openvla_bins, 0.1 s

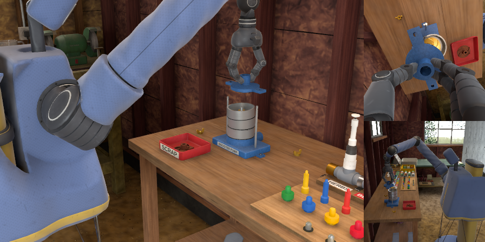R 230 -159 1494, 2 94 33, -97 10 -22, 24, tips 0 -24 176, 15 23 178, -15 22 178. Base. Camera 594, -2 -95 -32

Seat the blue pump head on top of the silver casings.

129 134 125 128 128 128 15 128 128 128 128 128 128 128 128 128 128 128 128
